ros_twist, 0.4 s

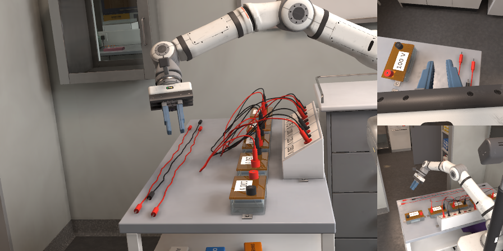R 677 400 190, -22 66 -72, 96 30 -2, 21. Camera 351 1624 516, 22 -94 -25, -97 -21 -9

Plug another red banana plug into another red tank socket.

twist: {linear: {x: 0.081, y: 0.116, z: -0.177}, angular: {x: 0.32, y: 0.04, z: -0.44}}
gripper: {position: 0.021}
